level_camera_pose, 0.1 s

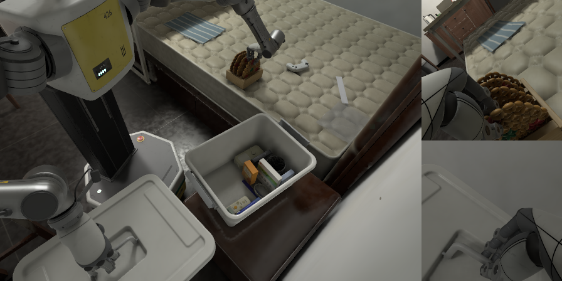R -237 643 147, 0 100 0, 63 0 -78, 3, tips 17 39 134, 26 58 136, 7 59 135, -11 47 60. L 255 860 1242, -5 100 5, 67 8 -74, 4, tips 17 -38 134, 26 -58 135, 6 -58 135, -11 -47 60. Base. Camera 993, 1 79 61, 100 -1 0
R441661287500600500563500422003t500500500i500500500m500500500r500500500 L564715560495600505567508426004t500500500i500500500m500500500r500500500 B500500500

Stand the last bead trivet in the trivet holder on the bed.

R441661287500600500563500422000t495519493i497489496m499493497 L564715561495600505567507426003t500499500i500499500m500498500r500501500
